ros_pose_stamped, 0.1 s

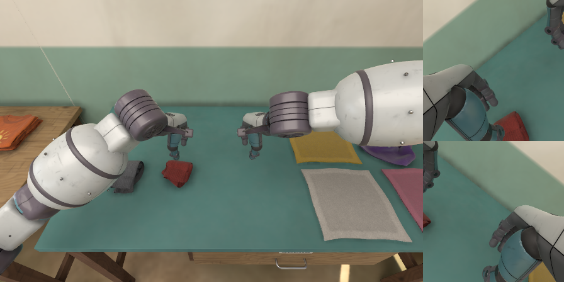R 642 -124 966, 1 0 -100, 99 14 1, 40, tips 21 28 153, 30 88 154, 6 88 154. L 642 106 964, 0 0 -100, -99 16 0, 40, tips 21 -28 153, 30 -88 154, 6 -88 154. Base. Head 0 46. Camera 190 0 1459, 70 0 -72, 0 -100 0
right_pose: {position: {x: 0.6424, y: -0.1243, z: 0.9661}, orientation: {x: 0.657, y: 0.754, z: 0.003, w: 0.002}}
right_gripper: {position: 0.0397}
right_thumb: {thumb_x: 0.0213, thumb_y: 0.0280, thumb_z: 0.1531}
right_index: {index_x: 0.0297, index_y: 0.0881, index_z: 0.1544}
right_middle: {middle_x: 0.0056, middle_y: 0.0881, middle_z: 0.1542}
left_pose: {position: {x: 0.6418, y: 0.1064, z: 0.9641}, orientation: {x: 0.649, y: -0.760, z: 0.001, w: 0.000}}
left_gripper: {position: 0.0395}
left_thumb: {thumb_x: 0.0210, thumb_y: -0.0281, thumb_z: 0.1535}
left_index: {index_x: 0.0299, index_y: -0.0878, index_z: 0.1544}
left_middle: {middle_x: 0.0057, middle_y: -0.0883, middle_z: 0.1545}
base: {forward: 0.0000, left: 0.0000, turn_left: 0.000}
head: {pan: 0.001, tilt: 0.798}

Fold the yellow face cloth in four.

right_pose: {position: {x: 0.6419, y: -0.1243, z: 0.9666}, orientation: {x: 0.657, y: 0.754, z: 0.003, w: 0.002}}
right_gripper: {position: 0.0398}
right_thumb: {thumb_x: 0.0215, thumb_y: 0.0281, thumb_z: 0.1531}
right_index: {index_x: 0.0297, index_y: 0.0878, index_z: 0.1543}
right_middle: {middle_x: 0.0056, middle_y: 0.0882, middle_z: 0.1542}
left_pose: {position: {x: 0.6412, y: 0.1064, z: 0.9646}, orientation: {x: 0.649, y: -0.760, z: 0.001, w: 0.000}}
left_gripper: {position: 0.0394}
left_thumb: {thumb_x: 0.0212, thumb_y: -0.0280, thumb_z: 0.1535}
left_index: {index_x: 0.0298, index_y: -0.0879, index_z: 0.1544}
left_middle: {middle_x: 0.0058, middle_y: -0.0887, middle_z: 0.1545}
base: {forward: 0.0019, left: -0.0343, turn_left: 0.000}
